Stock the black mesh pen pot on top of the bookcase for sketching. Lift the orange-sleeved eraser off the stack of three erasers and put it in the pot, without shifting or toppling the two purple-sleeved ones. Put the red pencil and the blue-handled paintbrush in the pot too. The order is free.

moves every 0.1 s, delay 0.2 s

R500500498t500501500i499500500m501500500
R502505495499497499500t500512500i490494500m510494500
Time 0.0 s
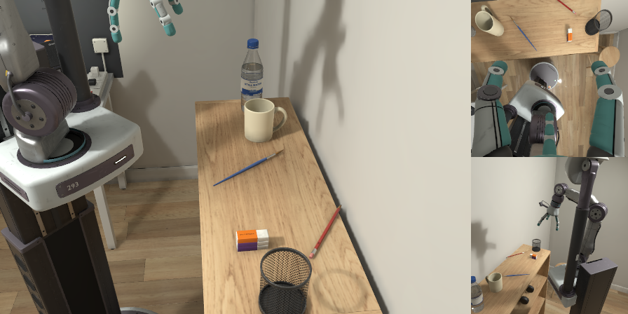C535 R468556424530595498454512412119t500431623i559534623m441534623e397522429

R505513491497492499500
R509524485494486498500t500511499i491495499m509495499
R514534480491481497500t500507499i491495499m509495499
R518541475488477498500t500506500i490494500m510494500
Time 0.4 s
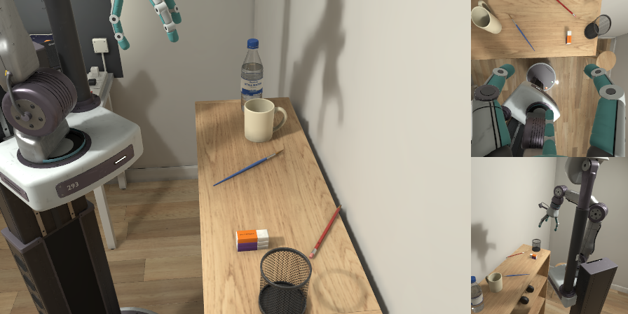C535 R470560423531595497461510409102t500442624i550529624m450529624e397522429

R520547472487474499500t500505500i489494500m511494500
R522549472487474501500t500505500i489494500m511494500
R522549472489476503500t500506500i490494500m510494500
R522547474491479505500t500508500i490494500m510494500
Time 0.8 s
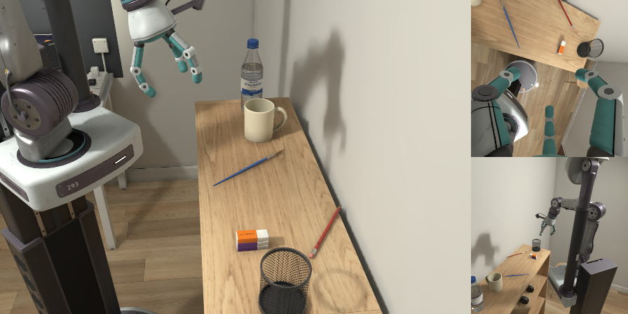C535 R478578413535593492494493400081t500450623i539523623m461523623e400522430

R522545476494482507500t500509500i490494500m510494500
R523543477496485508500t500509500i496497500m504497500
R523542477498487509500t500511500i496497500m504497500
R523542478500488511500t500512500i497498500m503498500
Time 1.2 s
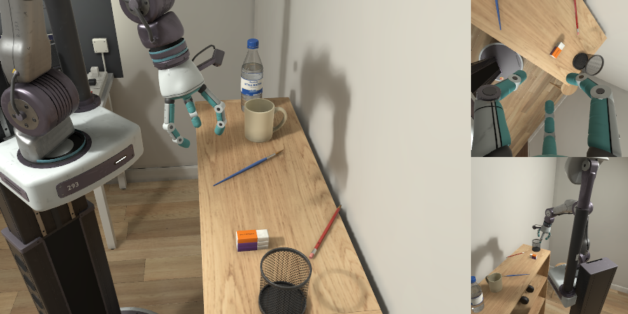C535 R488598403529595491525483405057t500459623i528516623m472516623e417522425

R524542479501489512500t500504499i492496498m508496498
R524542481502490511500t500515496i478487491m522487491
R523541481503491511500t500506499i493496498m507496498
R519535484503492510500t500516496i486492494m514492494
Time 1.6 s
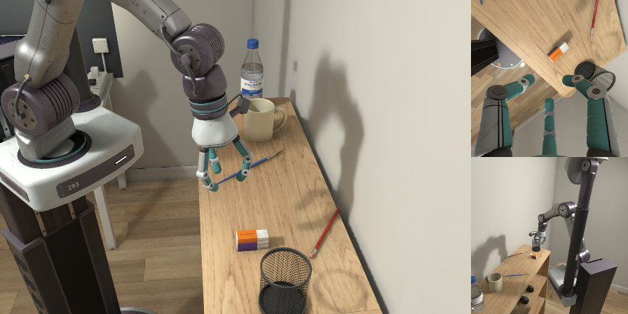C535 R498617395514599495543489410041t500469623i522513622m478513622e440530416

R515528488503493507500t500496502i512507504m488507504
R509517492502496504500
Rt500491503
hold
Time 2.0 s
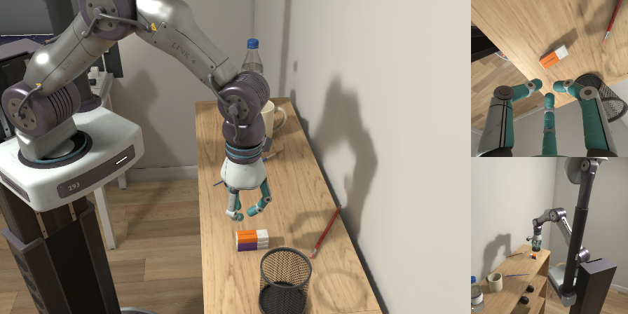C535 R506631389500600500554500416023t500479621i515508620m485508620e457544408

hold
hold
R499500500
R501502501500499500500
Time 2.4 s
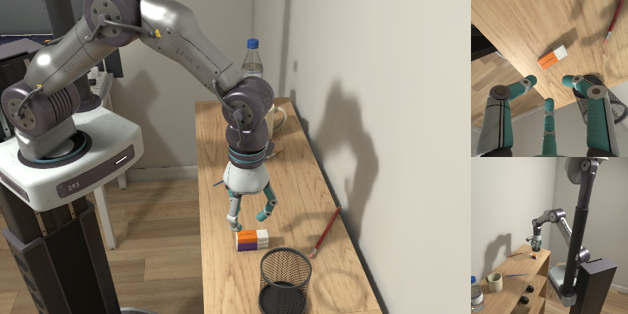C535 R506632389500600500554500416042t500472623i524514623m476514623e459546407

R507508504500498500500
R514515507500498500500
R519520510500498500500
R519522510500498500500
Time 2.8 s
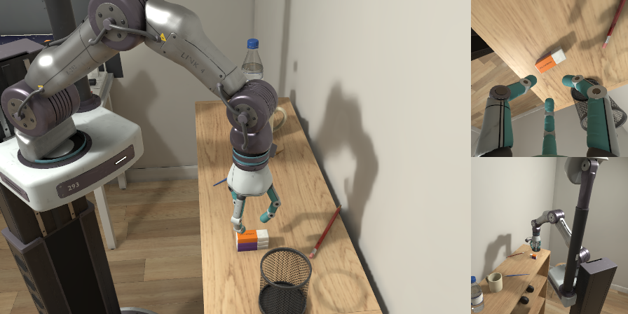C535 R508634390500600500555500417042t500472623i524514623m476514623e461547407

R512520507500498499500
R505517503
R500516500
R499514500
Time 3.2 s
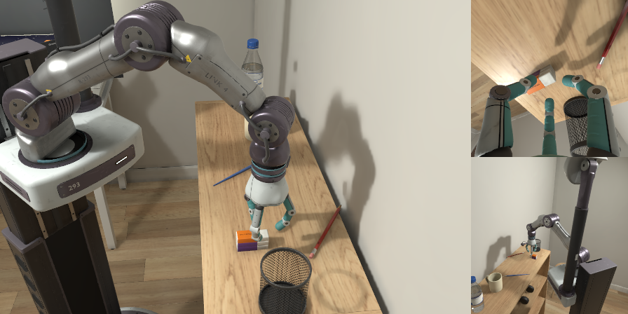C535 R515643394500600500558500418042t500472623i524514623m476514623e467556409

R498508500
hold
hold
hold
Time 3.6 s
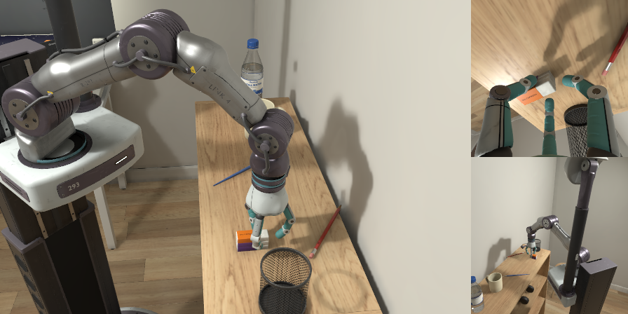C535 R516648394500600500558500418042t500472623i524514623m476514623e469559408

hold
hold
R497499500
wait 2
Rt500502500
Rt500512500i490494501m510495501
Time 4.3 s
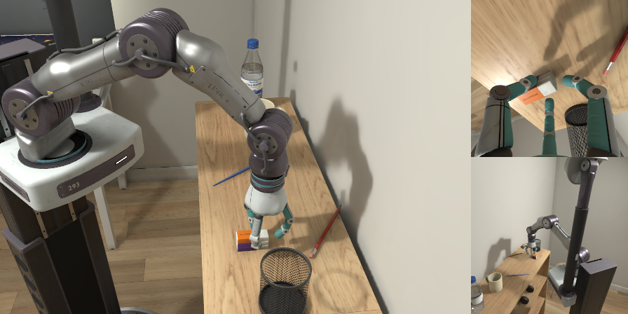C535 R515648394500600500558500418042t500472623i524514623m476514623e469559408

Rt500512500
Rt500511500i490494500m510494500
hold
Rt500507497i492495496m509495496
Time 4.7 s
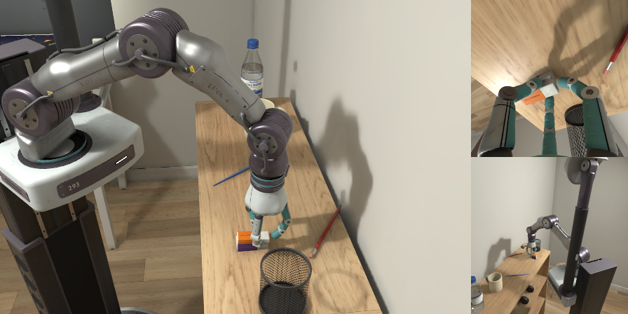C535 R515648394500600500558500418025t500482624i517510624m482510624e469559408

R499499499t500516491i481489488m521488487
R499496499t500520488i478487484m525485482
R498492500t500514492i485491491m520489488
R498487500t500515492i485491491m520488487
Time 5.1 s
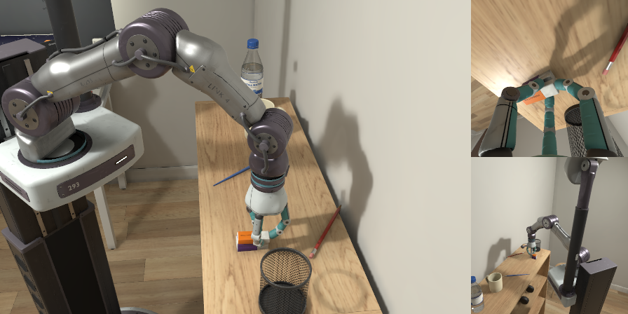C535 R515648394500600500558500418019t500484623i512507622m484509624e469559408

R498484500t500517490i483490489m523487485
R498481500t500519490i481489488m524486484
R498478500t500519489i481489487m524485483
R498482500m524485483
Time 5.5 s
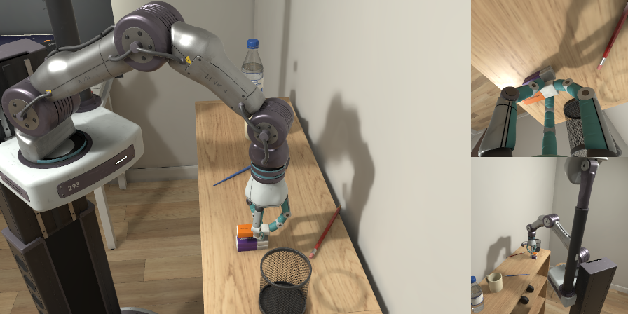C535 R515642394500600500558500418019t500484623i512507622m484509623e468556409

R499491500m524485483
hold
hold
R498498498500500499500i481489488m524485483
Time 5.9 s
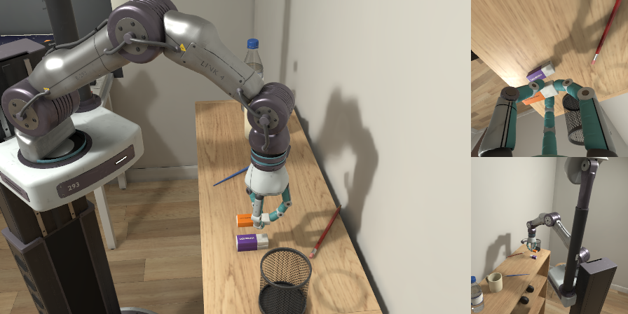C535 R515637394500600500558500418018t500485622i512507622m484509623e466553409

R499493493499503495500m524484483
R501486487497507490500m524484483
R502479480495511483500m524484483
R504473474493514477500m524484483
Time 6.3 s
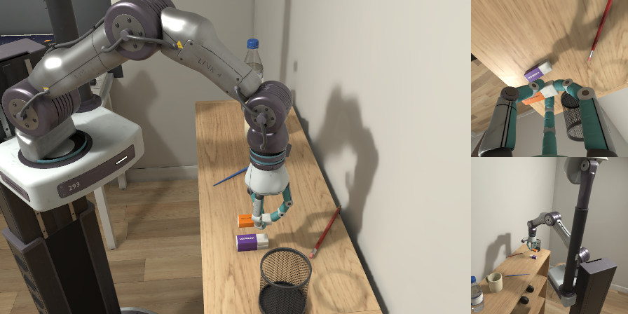C535 R516635392505600498555496417018t500485622i512507622m484509623e465552409

R505471469492516474500t500520489i480489487m526483481
R505472467492516473500t500522486i477487483m528482477
R506475466492516472500t500525484i475486480m531480474
R506478465492515471500t500526483i474485479m532480472
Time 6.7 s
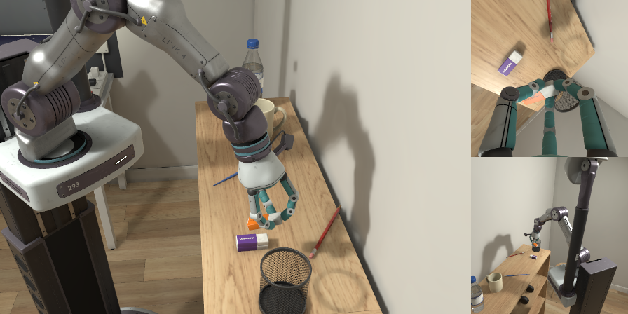C535 R519624380536592484531472409018t500485623i512507622m484509623e455541408

R506482465493515471500m532480472
R506486466493513471500i474486480m532480472
R505492471494511476500m532479472
R503495478496508481500m532479472
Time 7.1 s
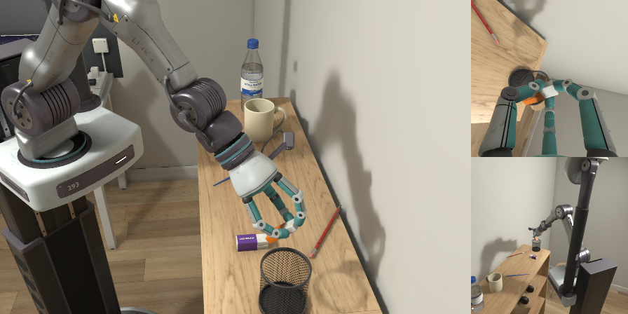C535 R523614366564568465495458409017t500485622i511506621m484509623e448537407

R501498487498504489500t499522486i484491487m529481476
Rt500517490i490494493m521488484
Rt500495504i513508510m496502504
Rt500501500i504502505m504498499
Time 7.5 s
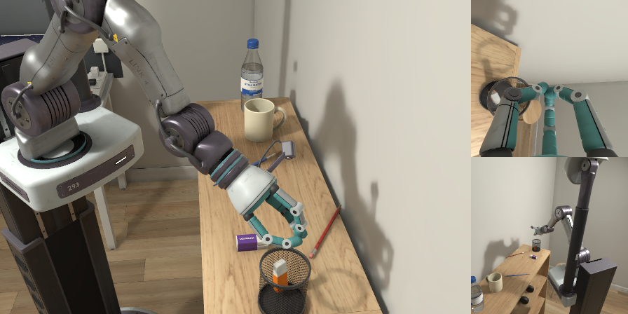C535 R525612359574550456477457413000t500491620i499499614m492504619e450540403

Rt500496502i513507508m496502503
R498499499500500500500
hold
hold
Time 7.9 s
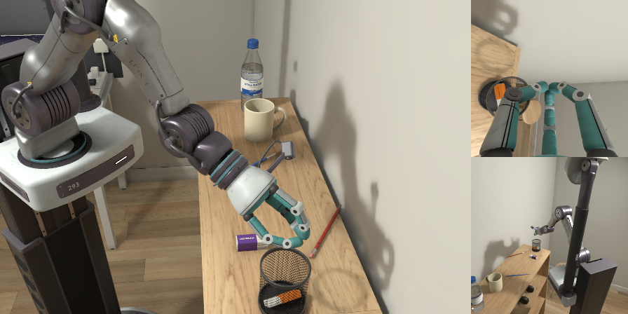C535 R525612359574550456477457413006t500489622i507504621m491505621e450540403

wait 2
Rt500496502i503502502m497502502
Rt500482505i515509505m485509505
Rt500464505i532519504m468519504
Rt500454500i541524499m459524499
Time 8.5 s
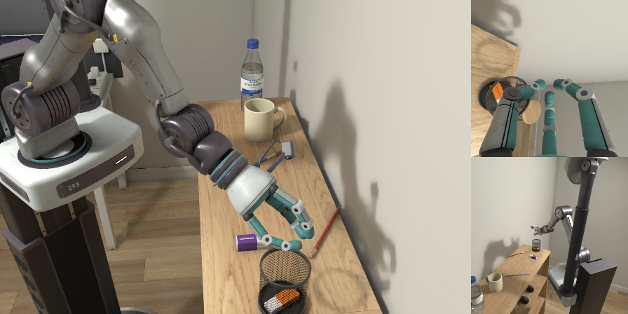C535 R525612359574550455477457413015t500486623i512507623m488507624e450540403

Rt500464496i535520495m465520495
Rt500476495
Rt500489496
Rt500495498i504502499
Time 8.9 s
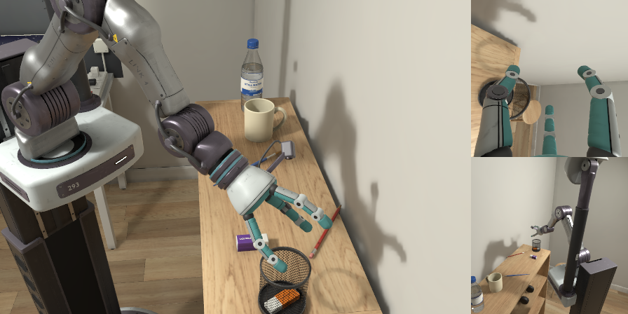C535 R525612359574550455477457413103t500441627i550529626m450529627e450540403

Rt500501500i500500499m500500499
R500502503500498503500t500513500i489494500m510494500
R504506509499495507500
R509511517498490512500t500511499i490494500m510494500
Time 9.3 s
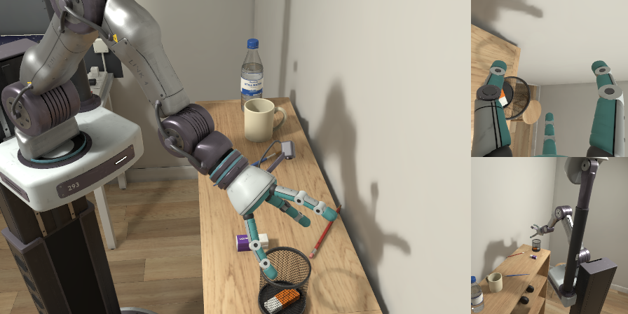C535 R525612359574550455477457413119t500431623i559534623m441534623e450540403

R513516524497486518500t500507499i490494499m509495499
R515519528496482521500t500506500i490494500m510494500
R517521529496480522500t500505500i490494499m510494499
R517524530497479523500t500505500i489494494m511494495
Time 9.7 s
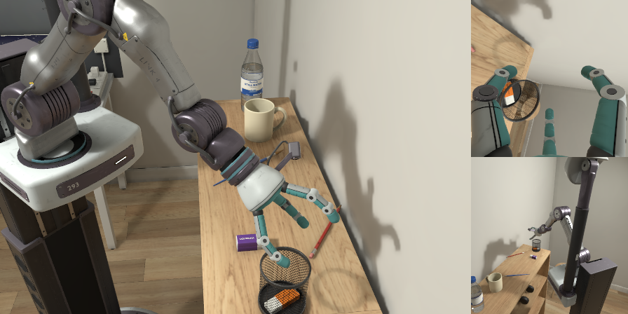C535 R529617365570562463497452412095t500445623i546527623m453527623e453541405

R516525529498479523500t500507500i489494491m511494492
R516526528499479523500t500508499i489494489m511493489
R515528527499478522500t500509496i490494493m510494492
R514529525500478521500t500509493i491495496m509495495
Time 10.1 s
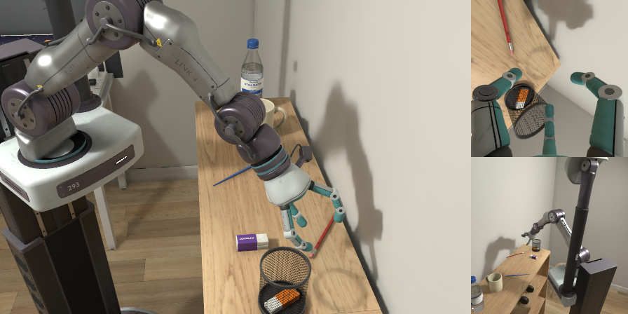C535 R536628378554581478539453421069t500452623i532519618m467519619e461548407

R513529523500479520500t500510492i491495499m509495499
R511524519501482517500t500512492i495497500m505497500
R508518514501487513500t500510494i496498500m504498500
R503511509501492507500t500508497
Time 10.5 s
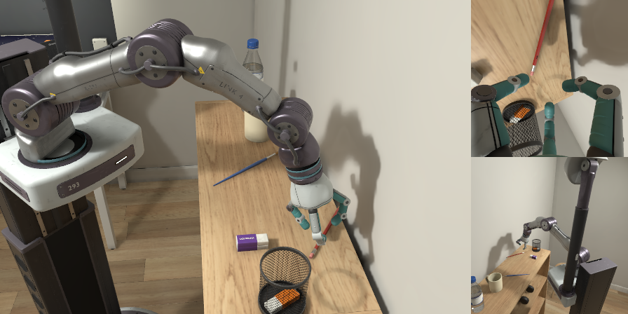C535 R542641389530595491574471440044t500464617i521512611m478513611e473566409

Rt500506499
Rt500505500
Rt500504499i499499499m501499499
R499499499500500500500t500505498i496497497m505497497
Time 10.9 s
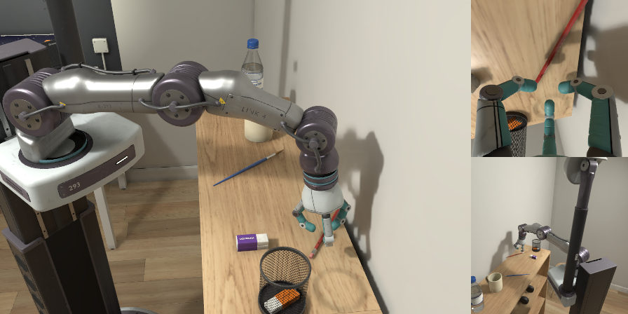C535 R544647393518598495585482450031t500475611i518510611m482510611e478581410

R498505499500500501500t500501499i498499499m503498499
R496514499501501502500t500503498i495497497m506497497
R495516499t500499501i503501502m498501502
R496514499m497502502
